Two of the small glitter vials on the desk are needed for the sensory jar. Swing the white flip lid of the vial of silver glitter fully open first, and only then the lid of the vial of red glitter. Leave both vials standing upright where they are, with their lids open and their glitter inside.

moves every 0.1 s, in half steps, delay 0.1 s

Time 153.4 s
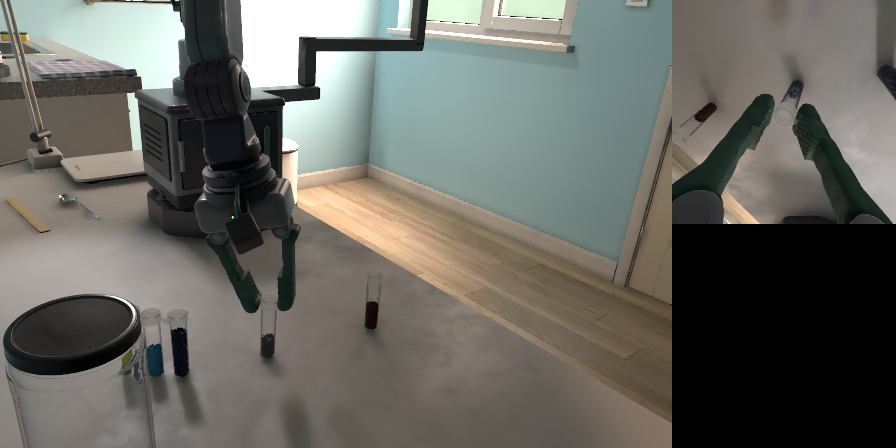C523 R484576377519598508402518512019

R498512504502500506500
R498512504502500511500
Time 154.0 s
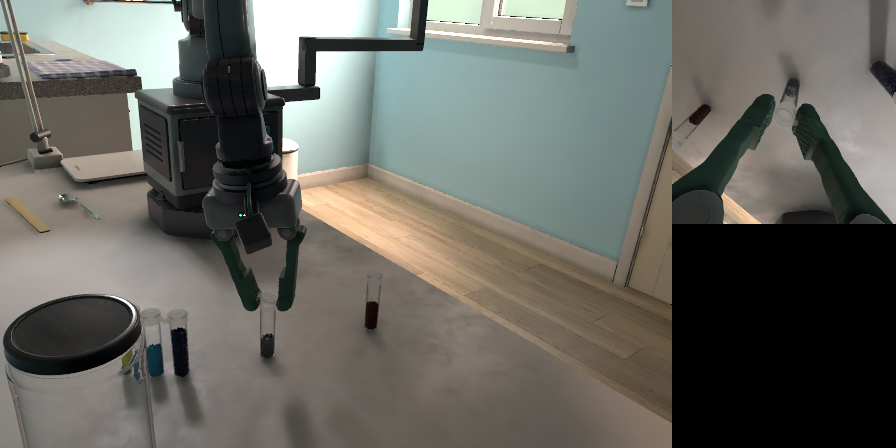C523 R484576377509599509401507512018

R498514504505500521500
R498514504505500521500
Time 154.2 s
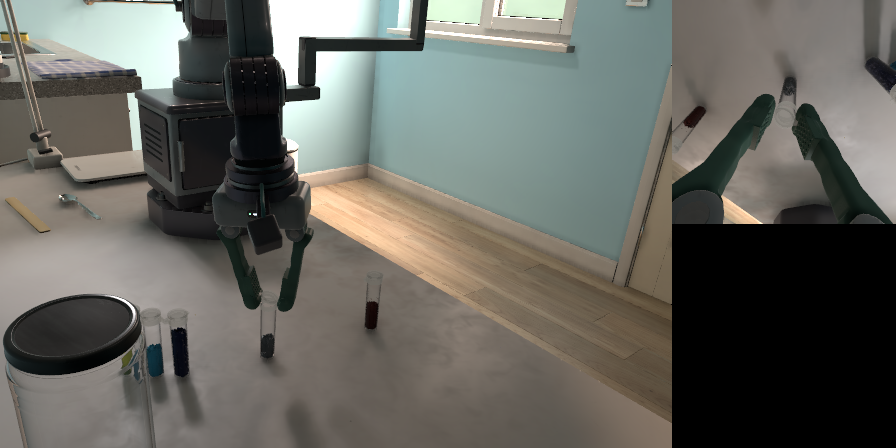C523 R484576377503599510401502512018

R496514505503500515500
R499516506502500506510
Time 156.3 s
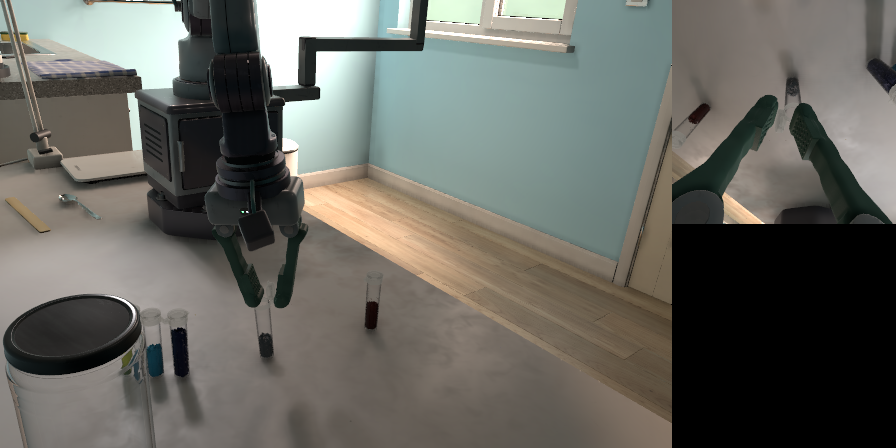C523 R484575377510599509401509512014

R507508503
R506508501502500499495
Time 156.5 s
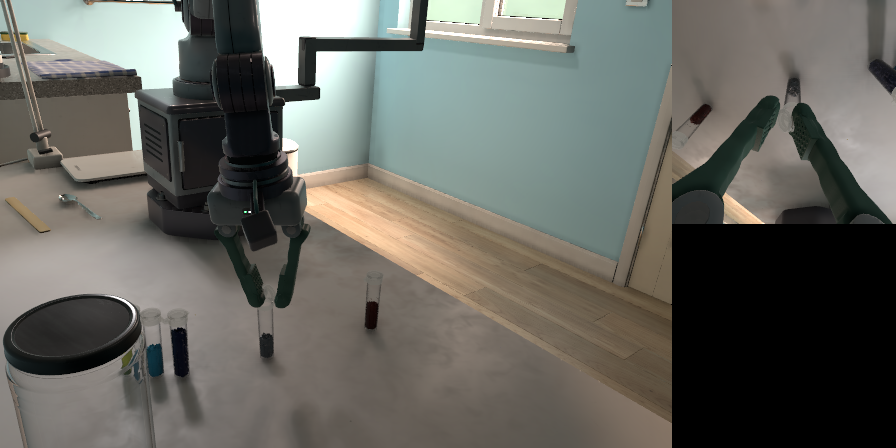C523 R485575377510599509401508512010

R506506501
hold
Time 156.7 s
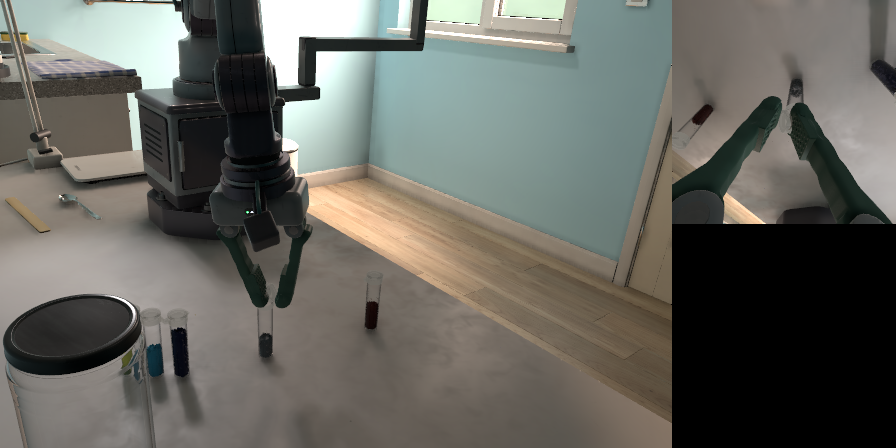C523 R485575377510599509401509512005

hold
R501506502
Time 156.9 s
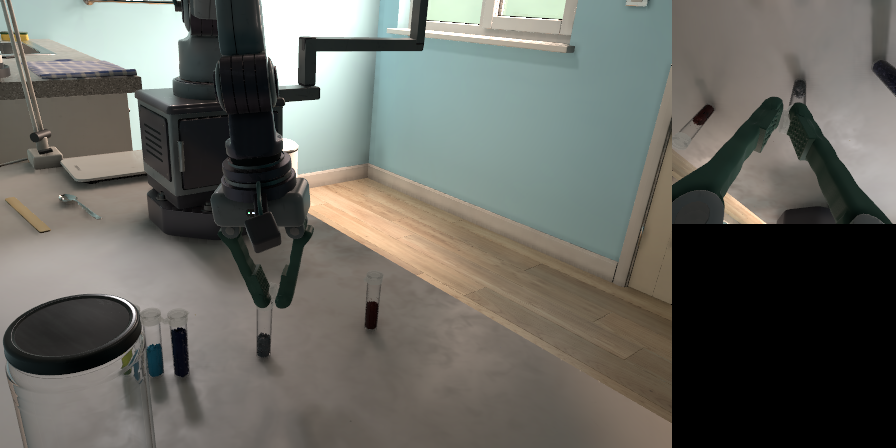C523 R486575377510599509401509512005

hold
hold
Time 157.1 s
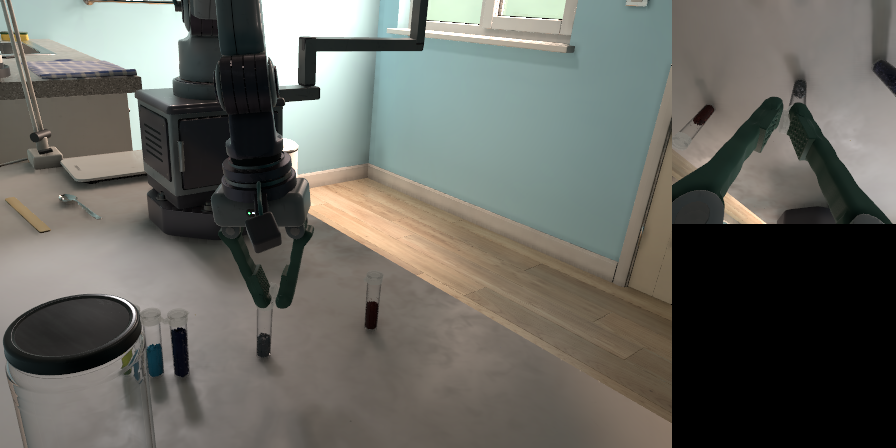C523 R486575377510599509401509512005

R499506503499500503500
R499506503501500509500
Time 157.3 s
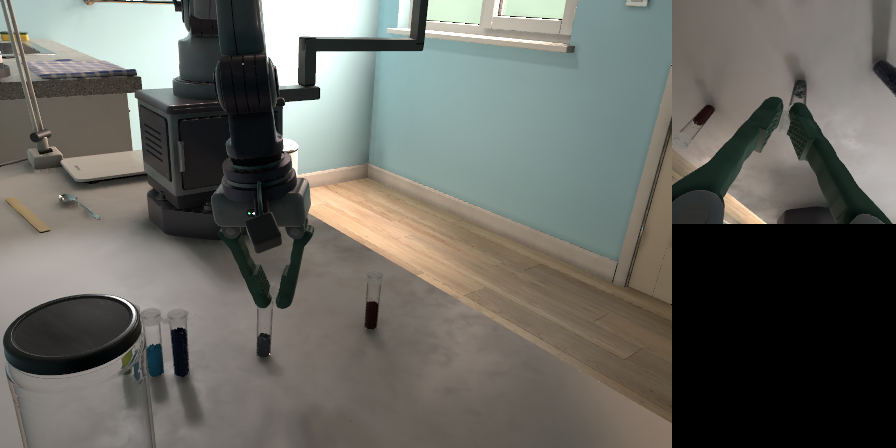C523 R486575377509599509401508512005

R499506503504500517500
R499506503505500525500
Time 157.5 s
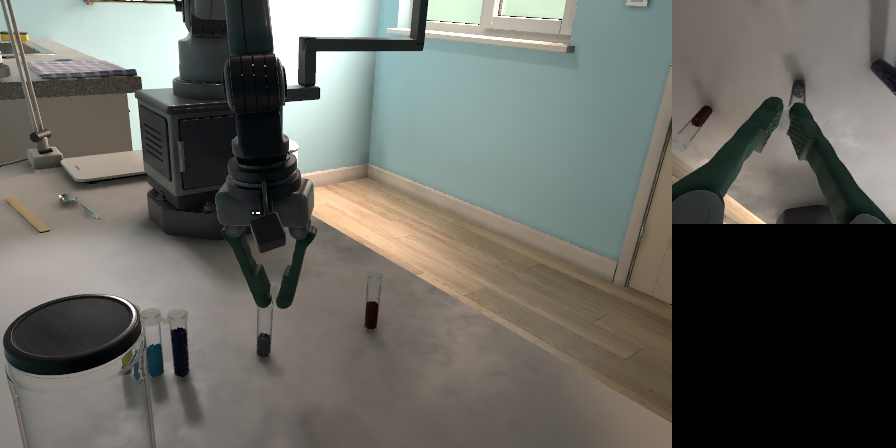C523 R486575377506599510401504512005

R499506503506500530500
R498506504505500533500
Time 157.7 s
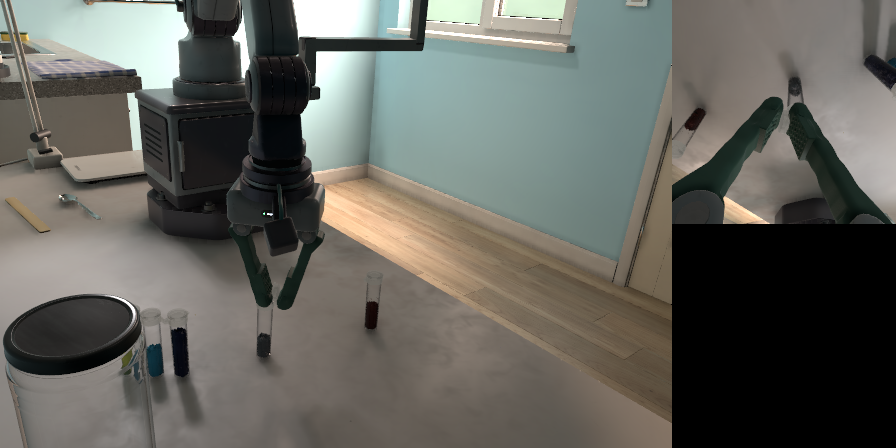C523 R486575377495599511401494512005

R498508504505500533500
R499508503504500531500
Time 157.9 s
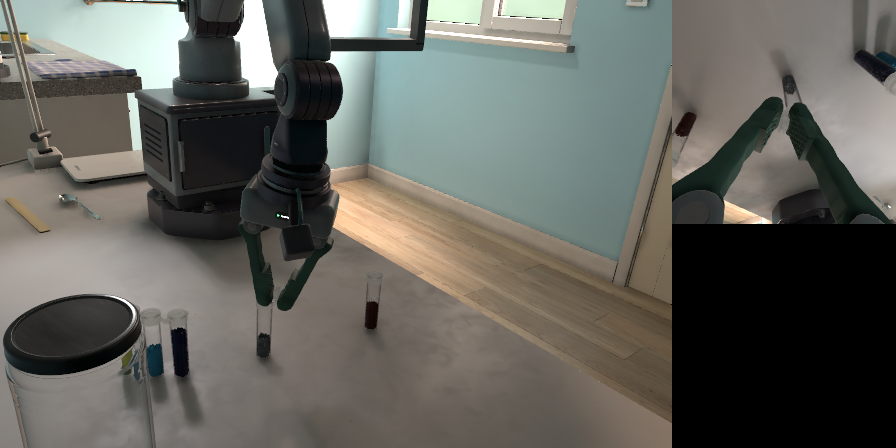C523 R486575377484598513402482512005

R498508501506500530500
R497508502506500530500
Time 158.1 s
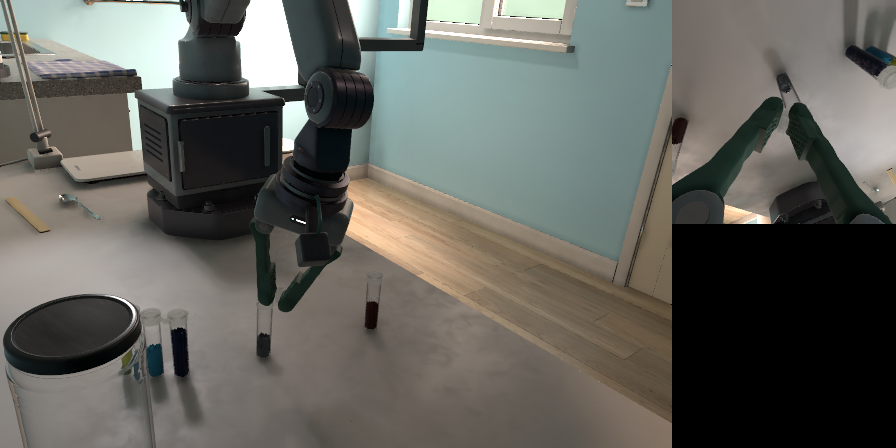C523 R486575377470594515406468511005

R497506502504500531500
R498508504505500533500
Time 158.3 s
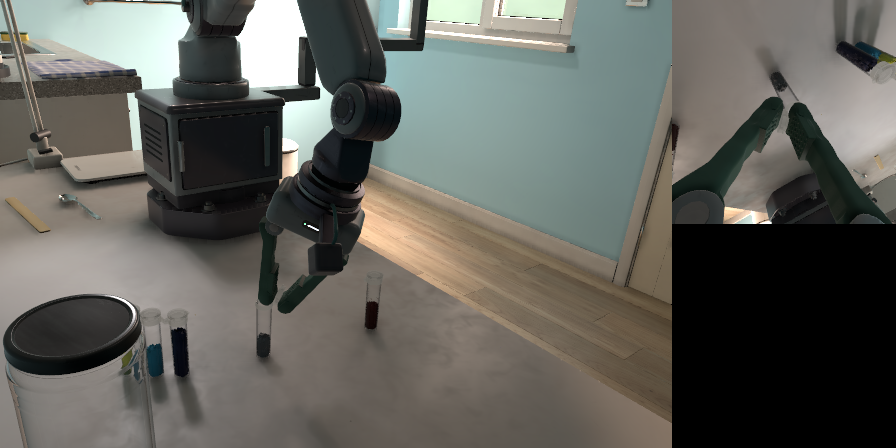C523 R486575377459590516410457511005

R499508503505500528500
R499508503504500524500
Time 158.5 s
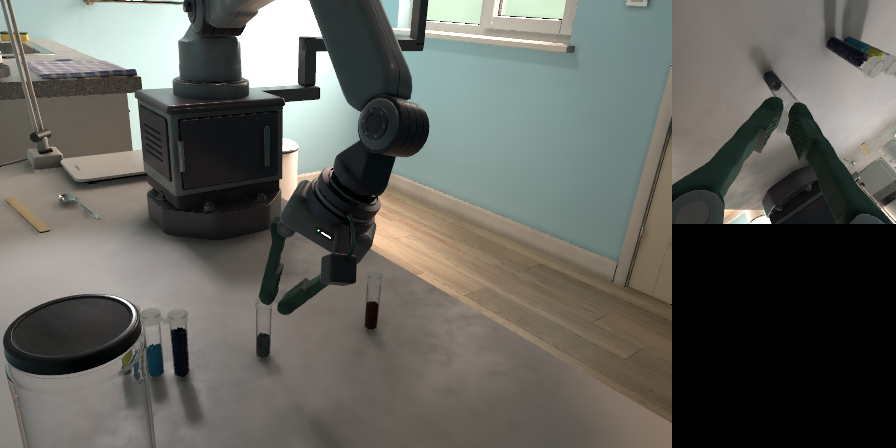C523 R486575377452586518414450510005

R497506502501500516500
hold
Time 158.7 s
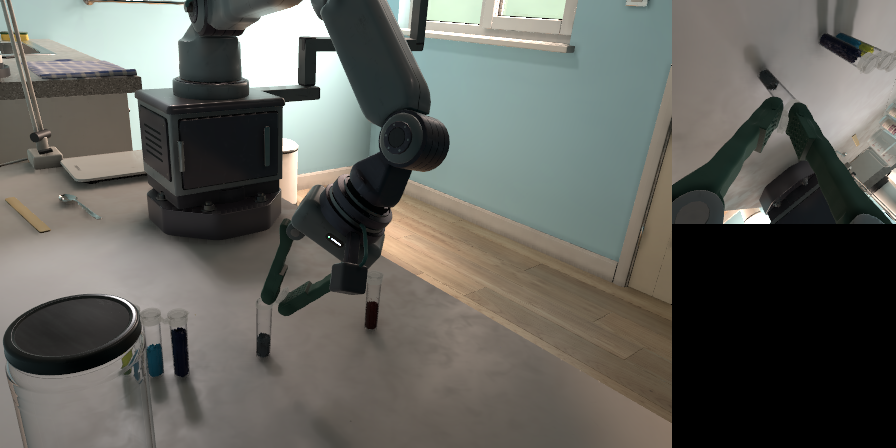C523 R486575377445581518419443510005

R498506501501500502500
hold
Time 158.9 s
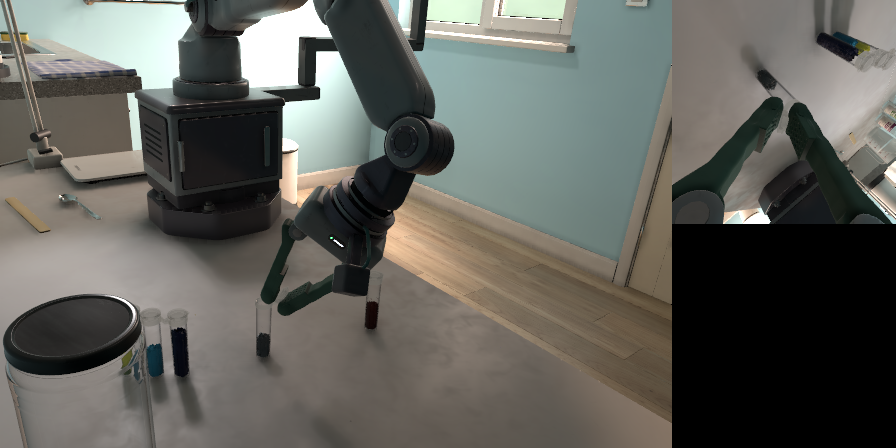C523 R486575377444581518420441510005

hold
R497504499
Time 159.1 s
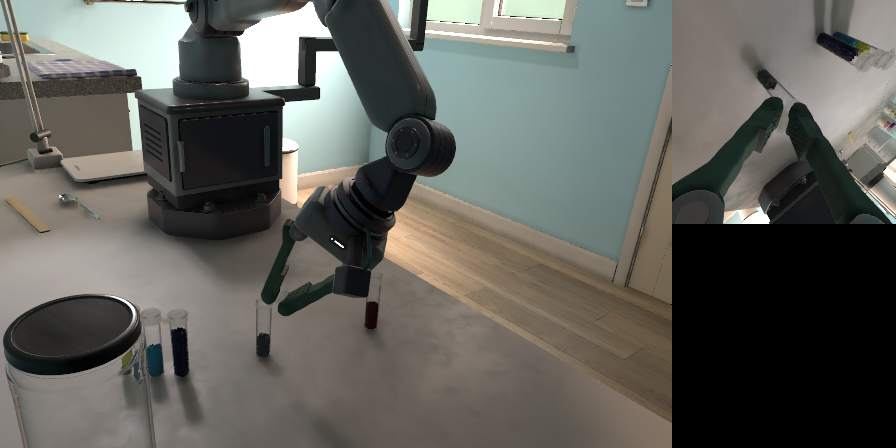C523 R486575377443580518420441509005

R496504498500500500504
R496504498
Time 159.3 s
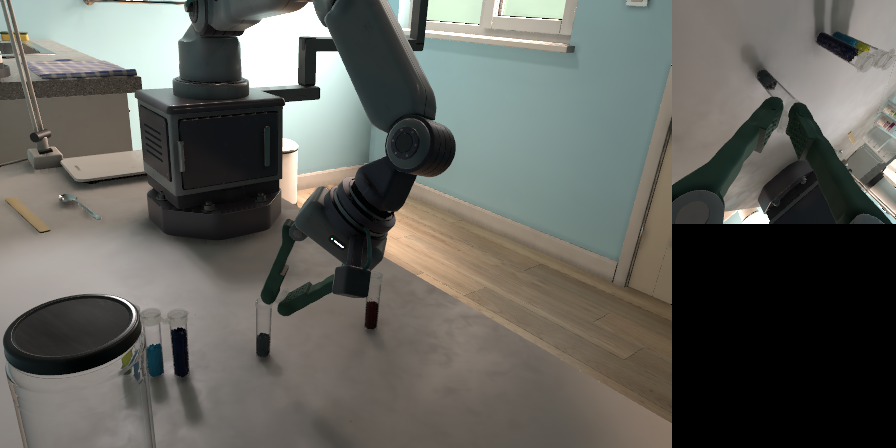C523 R486576377443580519420441509006

R497502499500500500513
hold
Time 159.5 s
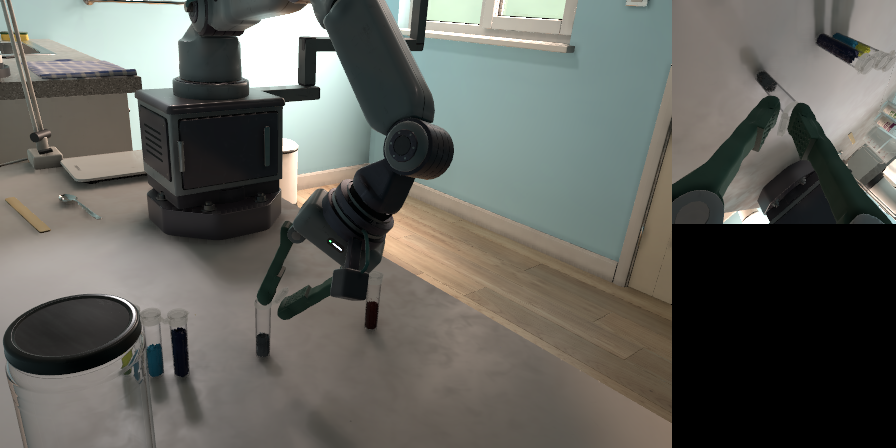C523 R485576377443580519420441509013

hold
hold
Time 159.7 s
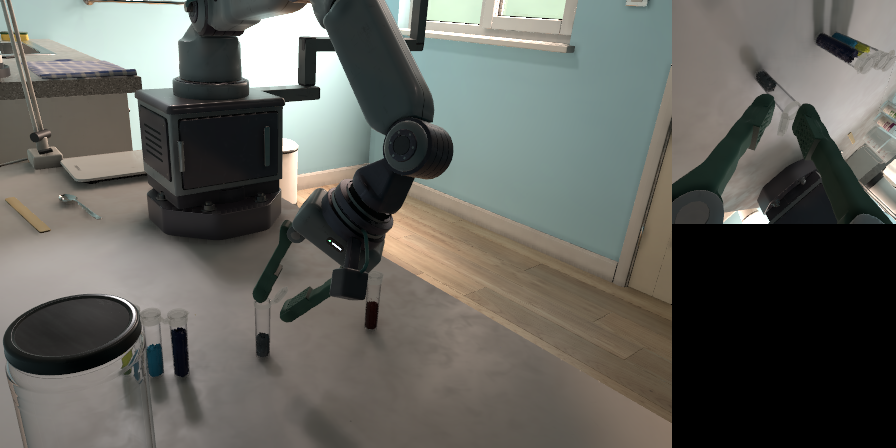C523 R485576377443580519420441509019

R502498499499500498500
R512484499498498497500
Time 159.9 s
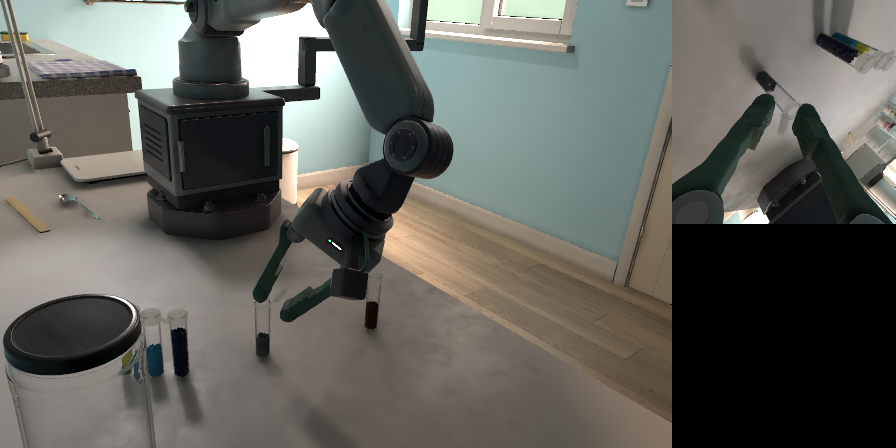C523 R485576376444581518419441509019

R519470499497498492500
R514468500496500483500
